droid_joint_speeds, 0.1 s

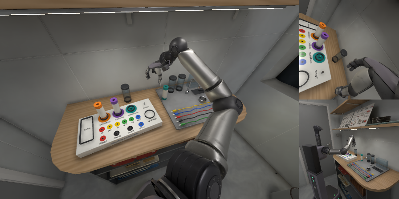R joints 140 89 72 98 -83 -84 -1, 438 -389 1106, 1 1 -100, 98 21 1, 58, tips 13 4 104, 20 75 105, 5 74 105, -8 34 56. Torso joints 735. Base. Head -43 45. Camera 110 -58 1411, 52 -48 -70, -68 -74 0

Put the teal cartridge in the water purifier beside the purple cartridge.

[-0.16, 0.05, -0.21, -0.74, 0.10, 0.28, -0.83, 0.28, 0.000, 0.000, 0.000, 0.000, 0.000, 0.000, 0.000, 0.000, 0.000, 0.000, 0.000, 0.000, 0.000, 0.000, 0.000, 0.00, 0.00, 0.00]
